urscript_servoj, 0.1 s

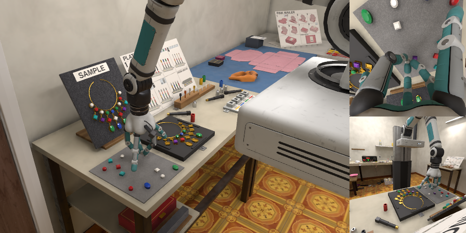R joints 1 68 86 0 26 -16, 616 -11 796, 0 0 -100, 97 25 0, 11, tips 0 -13 147, 103 -34 137, 8 11 147, -8 11 147, -103 -33 137. Torso joints 832. Base. Camera -3 551 1371, 57 -68 -47, -77 -64 0
servoj([0.0220, 1.1886, 1.5004, -0.0005, 0.4490, -0.2775])
rq_move(238)
set_thumb([0.000, -0.013, 0.147])
set_index([0.103, -0.034, 0.137])
set_middle([0.008, 0.011, 0.147])
set_ring([-0.008, 0.011, 0.147])
set_little([-0.103, -0.033, 0.137])
set_torso([0.832])
set_base([0.000, 0.000, 0.0000])

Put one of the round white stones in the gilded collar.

servoj([0.1158, 1.1865, 1.4891, -0.0015, 0.4624, -0.3875])
rq_move(255)
set_thumb([0.000, -0.010, 0.145])
set_index([0.108, -0.035, 0.133])
set_middle([0.006, 0.008, 0.145])
set_ring([-0.006, 0.009, 0.145])
set_little([-0.103, -0.033, 0.136])
set_base([0.000, 0.000, 0.0002])
